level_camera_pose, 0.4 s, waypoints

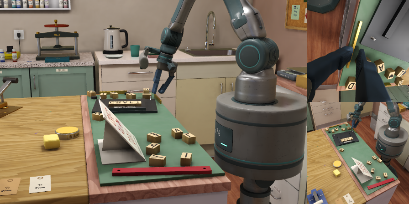R 11 379 1703, -27 96 -5, -94 -27 -19, 13. Base. Camera 429, 0 24 97, 100 0 0
R503595676473596495406473481013 B500500500

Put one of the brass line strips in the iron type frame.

R504602676473596495406473481013
